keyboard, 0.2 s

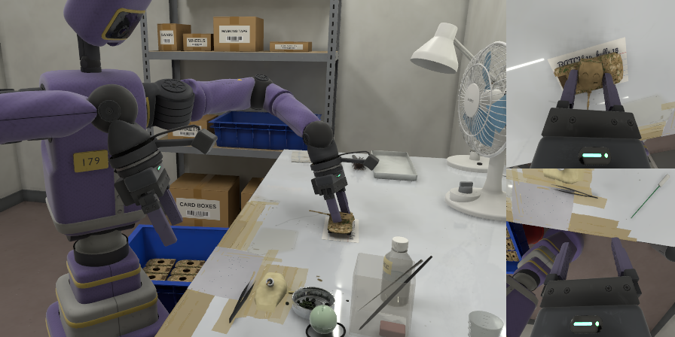R -115 250 572, 38 92 1, 4 0 -100, 60. L 193 362 898, 29 93 -20, -57 0 -83, 37. Camera 397, 0 28 96, 100 0 0

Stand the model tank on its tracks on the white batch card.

L> x4
